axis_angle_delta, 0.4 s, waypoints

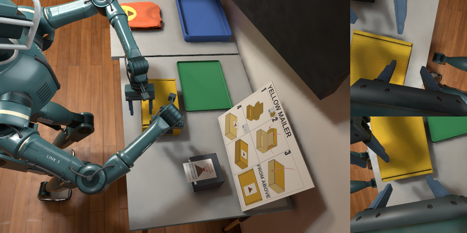R 554 -152 118, 0 34 -94, 100 1 1, 90. L 468 -68 99, 5 -32 -95, -100 0 -5, 64. Base. Camera 427 -673 1060, 16 51 -85, 99 -11 12

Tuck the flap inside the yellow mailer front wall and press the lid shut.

right position: -0.1 -0.7 1.8; rotation: -0.91 0.14 0.39 0.1
left position: 0.0 0.0 -1.5; rotation: -0.03 1.00 0.02 2.1; gripper: 6.4
base: 0.0 0.0 0.0
